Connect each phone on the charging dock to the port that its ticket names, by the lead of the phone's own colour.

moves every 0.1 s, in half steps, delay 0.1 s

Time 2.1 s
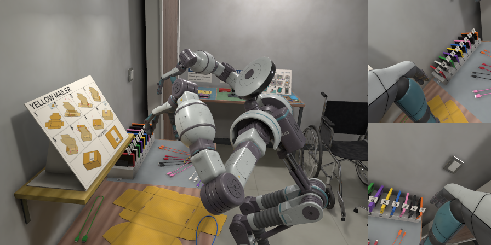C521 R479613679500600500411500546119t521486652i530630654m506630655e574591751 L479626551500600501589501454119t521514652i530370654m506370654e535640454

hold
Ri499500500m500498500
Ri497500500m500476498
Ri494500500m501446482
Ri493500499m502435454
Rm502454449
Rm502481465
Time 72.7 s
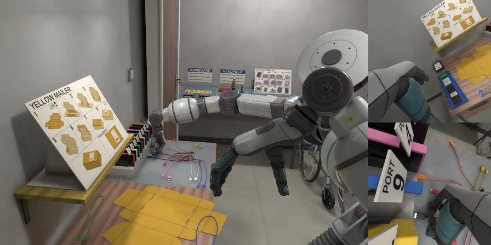C521 R457704643474584452549555568000t523552632i529565635m509556578e567611630 L539588384499600500600501493119t521514652i530370654m506370654e624606317

R500500500502500501500t501498500i500501499m500499501
R500500500504498501500t500491501i499508500m500499507
R503498500513496500500t501486502i499513501m500500511
R505498497522492502500i498512501m500500508
R505496497529490502500i498506501m500500508
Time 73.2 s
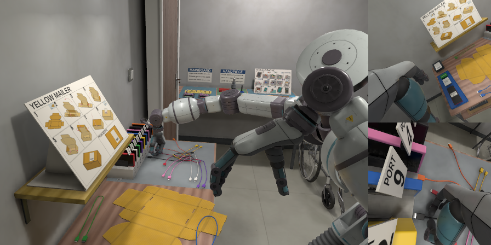C521 R457704644474585455547552571001t523543632i528574635m509555583e568610631 L539588384499600500600501493119t521514652i530370654m506370654e624606317

R507498495533488503500t500499500i499501500m500500506
R504496495535488504500m500499505
R507500498536488503500i500499500
R507498498534488501500m500500501
R505498497534488501500t501501500
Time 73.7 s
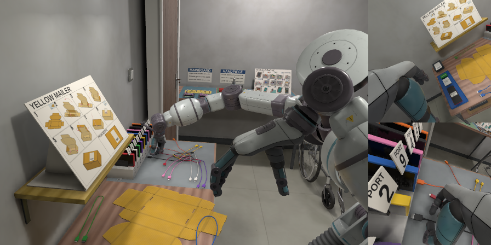C521 R459703644475595481537527589008t523538633i527579636m509554593e571605634 L539588384500600500600501493119t521514652i530370654m506370654e624606317

R505500497533488503500
R504500495532490505500i499499499
R504500498524492501500t500501500
R504502498516496500500i500499500
R503502500507498501500
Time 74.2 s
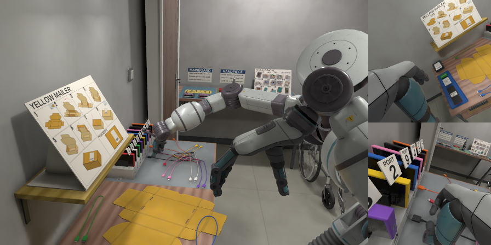C521 R460703644473596504528504596007t524539633i526578635m509554593e570603634 L539588384500600500600501493119t521514652i530370654m506370654e624606317

hold
hold
hold
R493504502501500498500
R486508505
R479514504503500500500
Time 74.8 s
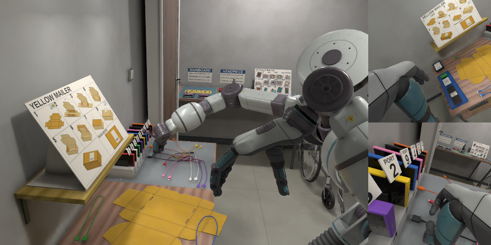C521 R460703645473596506527502596007t524539633i526578636m509554593e570603633 L539587384499600500600501492119t521514652i530370654m506370654e624606317

R476518504503500500500
R482520501503498500500
R490516503
R497514500e495500493
R500508500
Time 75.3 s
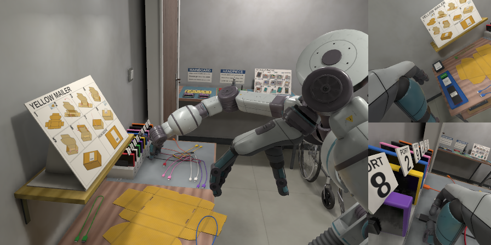C521 R456707645474596507526500596007t524539633i526578636m509554593e565606629 L539588384500600500600501493119t521514652i530370654m506370654e624606317

R500504500
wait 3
Rt500500501
Rt500501501i500498500
R500506500t500504500i500495500
R500510500t500504500i500495500
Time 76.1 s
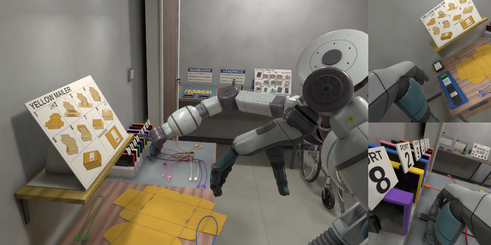C521 R456708645474596508526500596005t524540633i526576636m509554593e565606628 L539588384499600500600501493119t521514652i530370654m506370654e624606317

Rt500504500i501495500
Ri501495500
Rt499498500i500500499
Rt500507496i501492495m500500498
Rt502517491i503484490m500499496
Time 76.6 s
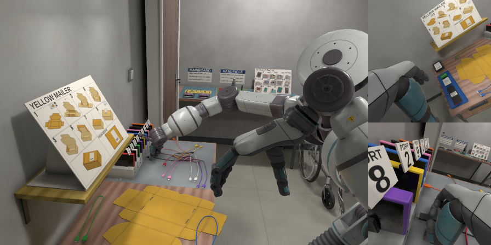C521 R456709645473596508526500596000t525542632i527571635m509555593e565606628 L539588384499600500600501493119t521514652i530370654m506370654e624606317

Rt503523488i505478486
Rm500500496
Rt503524487i503476484m500500496
Rm500500496
Rm500500496
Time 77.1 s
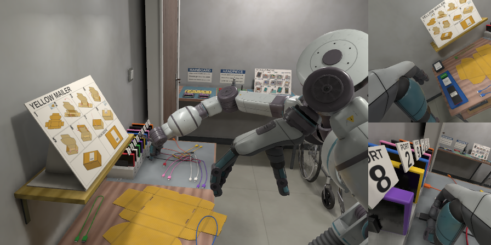C521 R455709645473596508526500596000t524543632i527571635m509554586e565606628 L539588384499600500600501493119t521514652i530370654m506370654e624606317

hold
R502504501m500500496
R502496501
R506486502499496502500m500501497
R510474503499490504500t504522488i505477485m500501498
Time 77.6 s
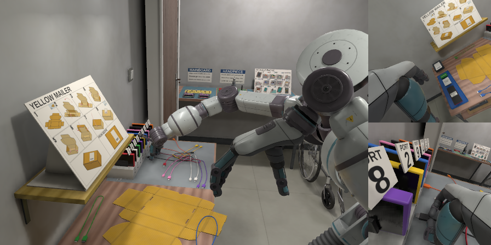C521 R456708646474596508526500597000t524543633i527571636m509554581e565606629 L539588384500600500600501493119t521514652i530370654m506370654e624606317

R515468504501484506500t503518490i504480487m500501497
R511476506499484507500t502515493i503484490m500501497
R505490507499486504500t502511495i503488493
R498498506499492504500t502510495
R495502503500496503500m500500501
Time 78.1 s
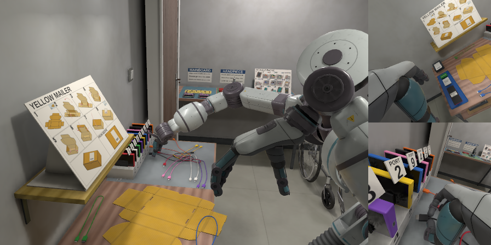C521 R458703647469595504514501599000t524543633i529571637m509556577e573602636 L539587384499600501600501492119t521514652i530370654m506370654e624606317

hold
hold
hold
R496500499
R491502498
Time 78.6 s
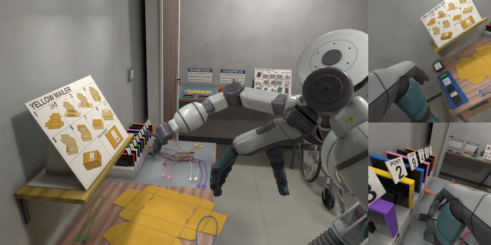C521 R457703647468595504513501599000t524543633i529571637m509556578e573602636 L539588384499600500600501493119t521514652i530370654m506370654e624606317

R490502497
R490500500
R490500500
R490500500
R492500497500508500500
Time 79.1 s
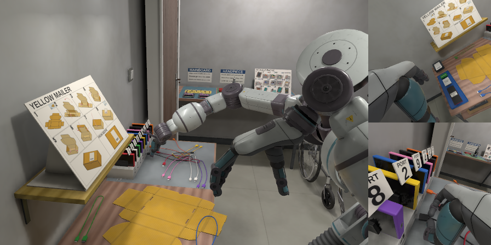C521 R455703647468595504513501599000t524543633i529571637m509556578e571603634 L539588384499600500600501493119t521514652i530370654m506370654e624606317

R494500495500516500500
R492502494500518500500t503513494i501485491
R491502493500518500500t504516493i502483490
R489500494502516501500t503518491i503482489
R487498497502514501500t503520489i503483490
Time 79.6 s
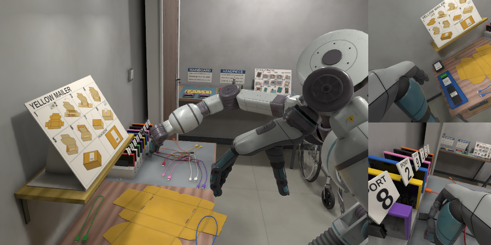C521 R454704645468595508526501597000t524545633i528566633m509556578e567604630 L539588384499600500600501492119t521514652i530370654m506370654e624606317

R487498497499512502500t504523487i504482489
R484498498499510502500t504525485i504479486
Rt504522486i504480487
hold
hold
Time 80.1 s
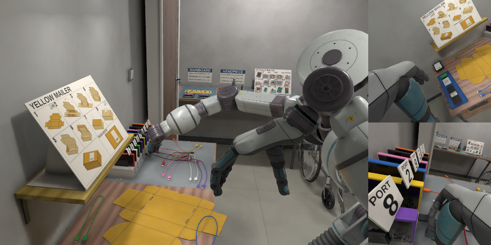C521 R453703645468594510534501594000t524549632i528564633m509556578e564605628 L539587384499600500600501492119t521514652i530370654m506370654e624606317

Rt504522486
hold
Rt504522486i504480487m500500501
R491500498t503514492i503488493m500499504
R493500499t501500498i500503499m500499507
R497500500t500491501i498512502m500498510
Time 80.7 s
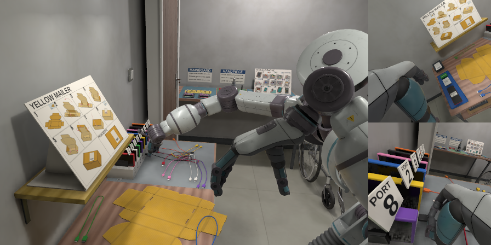C521 R452703645468594510534501594000t523549632i528565633m509555581e564605628 L539587384499600500600501493119t521514652i530370654m506370654e624606317

R502498501t501490501i498512502m500500510
R504498501t501489502i498511502
R506498499t502492501i500503500m500500503
R506498499501498498500t501498500m500500502
R504494501501492498500t500502500
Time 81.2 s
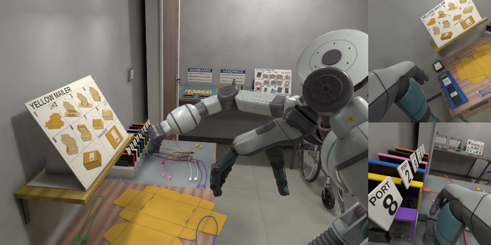C521 R453703645468594510533501594009t524537633i526578635m509554592e564605628 L539588384499600500600501493119t521514652i530370654m506370654e624606317

R504490501498482499500i500499500
R506488502498474499500
R506486502498466499500e534478531
R504484501500462497500
R504482501498460499500
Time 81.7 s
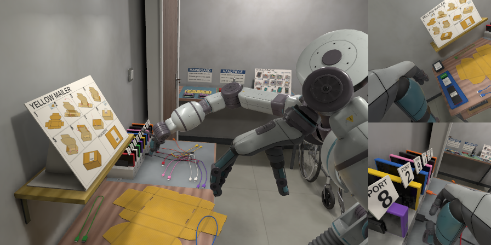C521 R454700645468595503513501599006t524539633i526577635m509554593e570602633 L539588384499600500600501492119t521514652i530370654m506370654e624606317

R504482501498460499500
R506484502500460500500
R507484501500460500500
R514490495498462499500
R519492495498462499500
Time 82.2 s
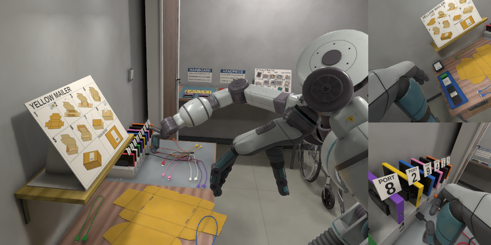C521 R456696645471595493477501597006t524539633i526577635m509554593e581598642 L539588384499600501600501492119t521514652i530370654m506370654e624606317

R523496493500460500500
R526498490501460498500e544490524
R527500488500460497500
R526500490498462499500
R527500491500462500500
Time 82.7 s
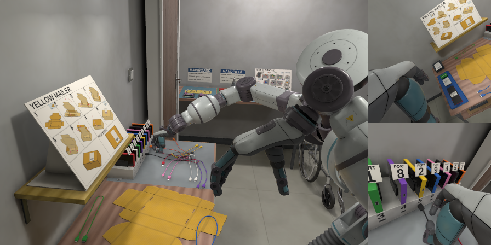C521 R462695641478596484445501583006t524539633i526577635m509554593e592596648 L539588384499600501600501493119t521514652i530370654m506370654e624606317

R526498490500460500500
R526500490500460497500
R525504491500462497500
R519508492500462500500
R515510494500460500500e519508508
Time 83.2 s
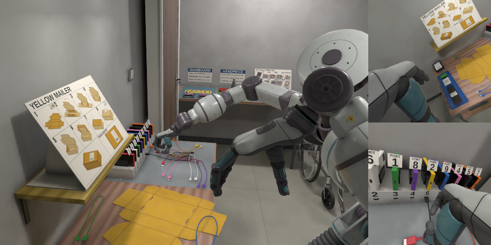C521 R469696639486597478420501559006t524539633i526577635m509554593e602595653 L539588384499600501600501492119t521514652i530370654m506370654e624606317

R514512495501460498500e513512505
R513512493501462498500e510506503
R513512493501462498500e504504501
R512512494500466500500e500502500
R511512496500474500500e497508500
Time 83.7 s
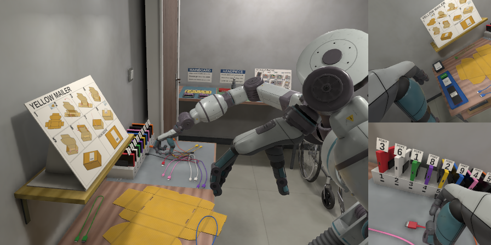C521 R473699637495597476404502528006t524539633i526577635m509554593e605597654 L539587384499600500600501493119t521514652i530370654m506370654e624606317

R504506498500484500500
R503502500500492500500
R503502500
hold
R500502500
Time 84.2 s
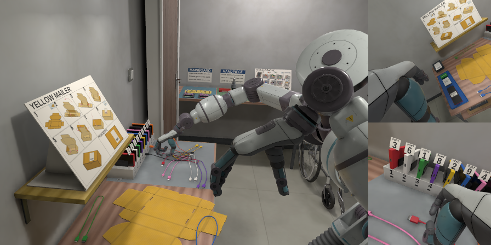C521 R475700636497597476402501518006t524539633i526577635m509554593e605598654 L539587384499600500600501493119t521514652i530370654m506370654e624606317

hold
hold
hold
R499504494500500497500
R499510489
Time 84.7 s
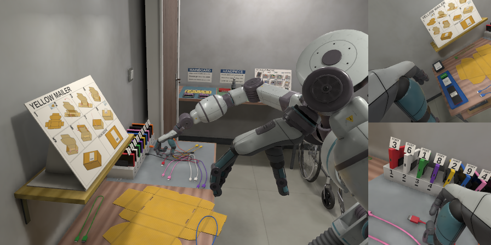C521 R475700636497597476402502519006t524539633i526577635m509554593e605598654 L539588384499600500600501493119t521514652i530370654m506370654e624606317

R496518482500502497500
R497524478500504497500
R498524480
R499524489500502500500
R498520493
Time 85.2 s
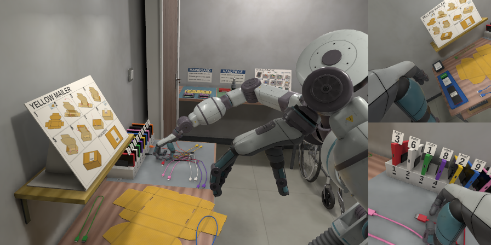C521 R474705632499597475402504520006t524539633i526577635m509554593e602599653 L539588384500600500600501493119t521514652i530370654m506370654e624606317

R498516496
R498510499
R500508500i500499500
R500508500t500504500i500496500
R500510500i500496500
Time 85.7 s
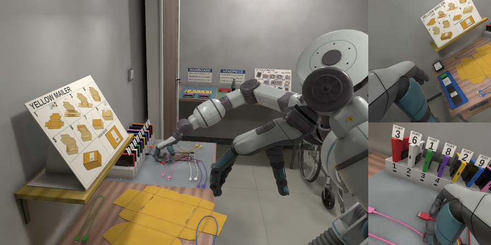C521 R474709631499597475402504521006t524539633i527577635m509554593e600600652 L539588384499600500600501493119t521514652i530370654m506370654e624606317

Ri501496500
R500510500t500503501i501496501
Ri500496501
Rt500503499i500497499m500500499
Rt501513494i502488493m500500496
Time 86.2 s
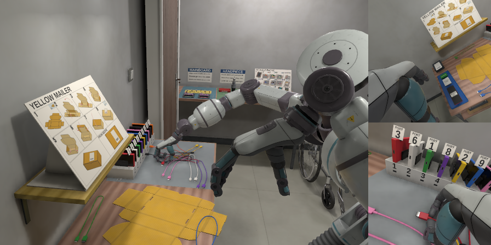C521 R474709631498597475402504521000t525544633i527570635m509554593e600600652 L539588384499600501600501492119t521514652i530370654m506370654e624606317

Rt503521488i504480487
Rt503521488i504481488m500500496
Rt502519490m500500496
Ri503483491m500500496
Rt502519489i503483490m500500496
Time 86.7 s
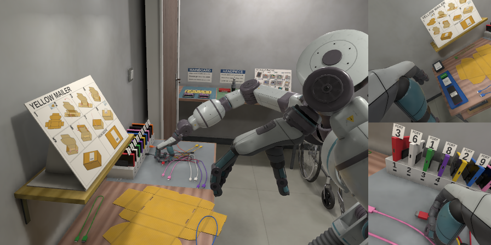C521 R474709631499597475402504521000t525551630i529564631m509555587e600601652 L539588384499600500600501493119t521514652i530370654m506370654e624606317

R500502500t503520489i504482490m500500496
R500500500i504482489m500500496
R500492500500504500500m500500496
R500482500500508500500t503521487i504481488m500501497
R498476499500518500500t503520488i504482489m500501498
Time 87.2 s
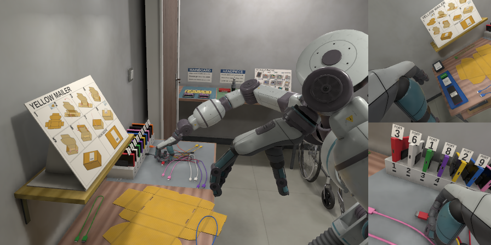C521 R474708631498597475403504523000t525551631i528564633m509555580e600600652 L539588384500600500600501493119t521514652i530370654m506370654e624606317

R497476495500528500500t502516491i503485492m500501498e512496504
R494474495500534500500t501513493i502489494m500501497e512502504
R494476495500536500500t501513493i502489494m500501498
R494478495499538502500t502515491i503486492
R491482493499538502500t503518489i503484490m500500501
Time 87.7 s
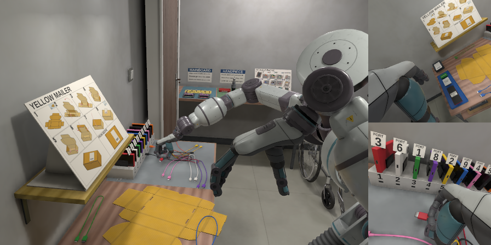C521 R472702630492597476412504547000t525550632i529564633m509557577e602599653 L539588384499600500600501493119t521514652i530370654m506370654e624606317

R487488487499538502500t503520488i504482489
R483494479500538500500t503522486i504480487
R480496477500538500500
R478500476500538500500t504523486e455500480
R480502474500538500500
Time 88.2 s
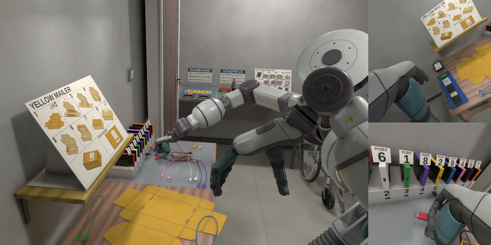C521 R469699627483596479431504572000t525550632i528564633m509556578e598601651 L539587384499600500600501493119t521514652i530370654m506370654e624606317

R478500473500538500500m500499501
R480502474500538500500i504480486
R480502477500540500500
R481506482500540500500
R480508487502538501500
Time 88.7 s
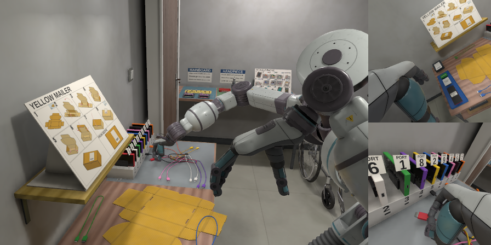C521 R463699621475596487463503593000t525551632i528564634m509556579e586602645 L539588384499600500600501493119t521514652i530370654m506370654e624606317

R482510491501538498500
R481508492501538498500e444504461
R482508494500538500500
R482508494502536501500
R482508496500532500500
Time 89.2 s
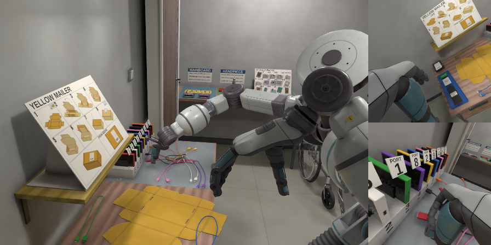C521 R458701619471596496496503600000t525551632i528564634m509556579e573604636 L539588384500600500600501493119t521514652i530370654m506370654e624606317

R482510496501526498500
R488510499501518498500
R491506498t503520487i504482488
R496502499500502500500t503520488
R498500499t502517490i503485491m500501498
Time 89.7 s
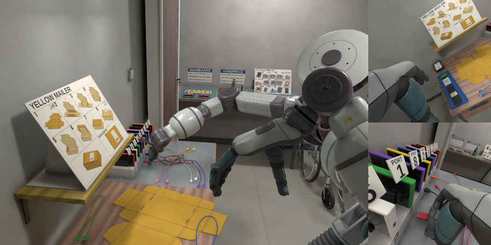C521 R454703619471596501513502599000t525550632i528564634m509556579e566607629 L539588384500600500600501492119t521514652i530370654m506370654e624606317

Rt502513493i503488494
Rt501510495i502491496
Ri502491495
Rm500500501
Rt501511494i500490495
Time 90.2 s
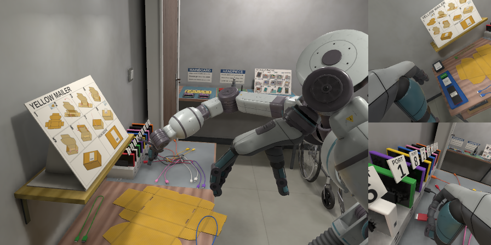C521 R454703619471596501513503599000t525550633i530564634m509556577e565607629 L539588384499600500600501493119t521514652i530370654m506370654e624606317

hold
R498504503
R496506505t501512494i499490494
R493506505m500499501
R490502503
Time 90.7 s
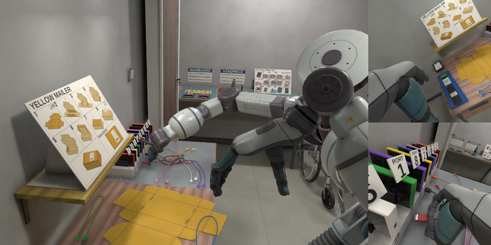C521 R454704620471596501513503599000t524550633i530564635m509556578e565607629 L539588384499600500600501493119t521514652i530370654m506370654e624606317

R489500501
R490500500500502503500
R492500497500510503500
R495500493500518500500
R493500489500522500500t502513493i502488493
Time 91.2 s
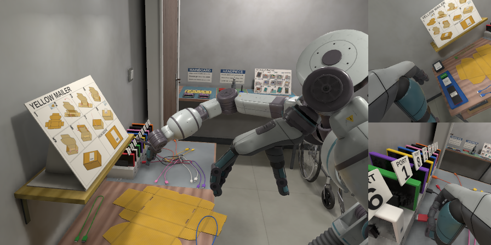C521 R452704620470595502517503598000t524550633i529564635m509556579e563608627 L539587384499600500600501493119t521514652i530370654m506370654e624606317

R493500489500524500500t503516491i503486491
R493500489500522500500t503518490i503484490
R492500491502520501500t504520488i504482488
R488500496502512501500t505522486i505480486
R484500498t505524484i505478484
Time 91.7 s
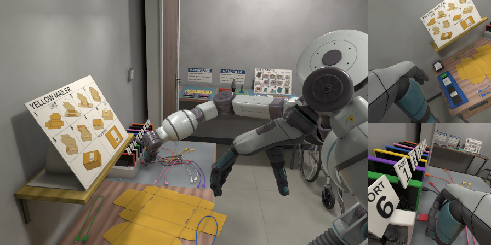C521 R451704618470595508535503594000t523550633i528564635m509556579e558610621 L539587384499600500600501492119t521514652i530370654m506370654e624606317

R484500500
R486500502
R488500503
hold
hold
